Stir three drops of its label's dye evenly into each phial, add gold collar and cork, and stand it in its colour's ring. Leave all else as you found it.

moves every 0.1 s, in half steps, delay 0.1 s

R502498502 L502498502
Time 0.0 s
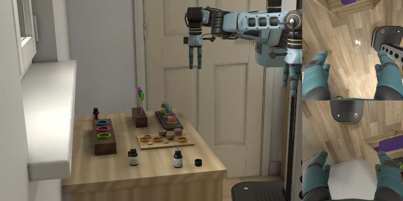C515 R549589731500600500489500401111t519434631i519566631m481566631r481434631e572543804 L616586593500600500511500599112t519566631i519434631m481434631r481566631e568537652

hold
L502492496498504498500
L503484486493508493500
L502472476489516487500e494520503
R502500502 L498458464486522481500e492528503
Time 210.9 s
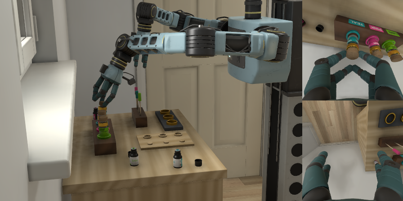C515 R486580708483599499506500400111t519434631i519566631m481566631r481434631e535545771 L451599618451585480540501408022t519519630i519481631m481495626r481505626e538545582

L506508499504500496500
L502504500505500491500
L498502498505500489500
L493502495505500487500
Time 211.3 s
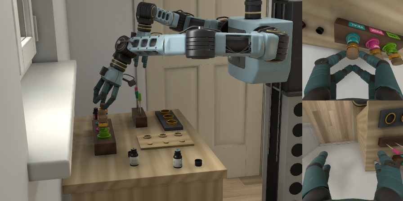C515 R486580708483599499506500400111t519434631i519566631m481566631r481434631e535545771 L451600618453586481540502408022t519519630i519481631m481495626r481505626e538546582

L491502495507500487500
L491502495507500485500
L491502493507500487500
L491504493505500487500
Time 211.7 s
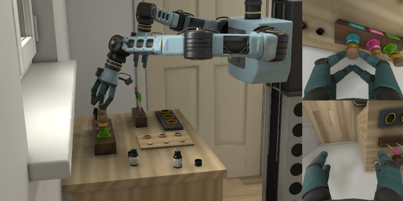C515 R486580708483599499506500400111t519434631i519566631m481566631r481434631e535545771 L450601618461591484540501408022t519519630i519481631m481495626r481505626e537547585

L493502495
L498500498502500496500
hold
hold
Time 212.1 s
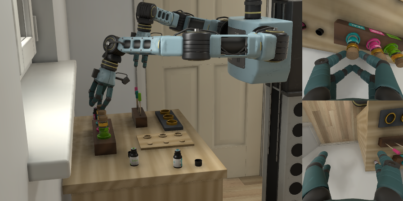C515 R486580708483599499506500400111t519434631i519566631m481566631r481434631e535545771 L448602617465593486540501408022t519519630i519481631m481495626r481505626e536548588

hold
Lt500489496i500519493m500509495r500491495
Lt500499500i500499500m500499500r500499500
Lt500502500i500498500m500498500r500502500
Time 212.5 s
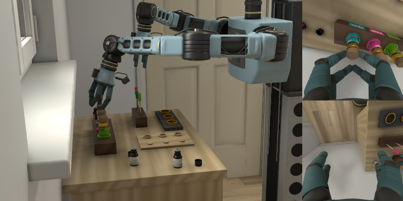C515 R486580708483599499506500400111t519434631i519566631m481566631r481434631e535545771 L448602617465593486540501408023t519519630i519480631m481494626r481505626e536548588

Lt500504500i500496500m500496500r500504500
Lt500510500i500492500m500487502r500515502
Lt500511501i500491500m500484504r500518504
Lt500506501i500495500m500484504r500517504
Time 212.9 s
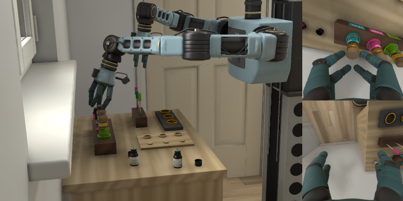C515 R486580708483599499506500400111t519434631i519566631m481566631r481434631e535545771 L448602617465593486540501408040t519528630i519472631m481484628r481517628e536548588

Lt500501501m500489503
Lm500493501r500506501
Lt500499500
Lm500497500r500503500
